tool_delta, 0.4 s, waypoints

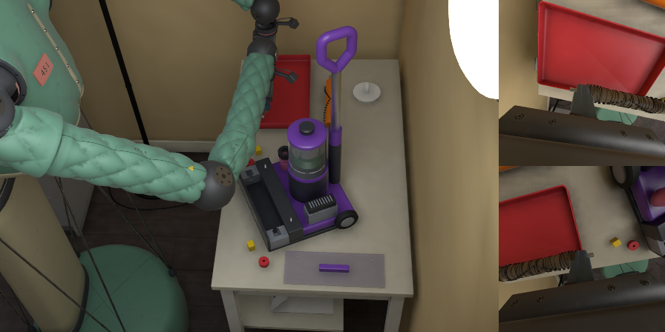R -77 1540 1447, -1 100 -2, -6 -2 -100, 0. L -65 1539 1644, 0 100 0, -6 0 -100, 0. Base. Camera 1652, -7 78 62, 100 8 0

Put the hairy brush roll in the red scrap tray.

R498453536502500500500 L498459539499500500500 B500500500
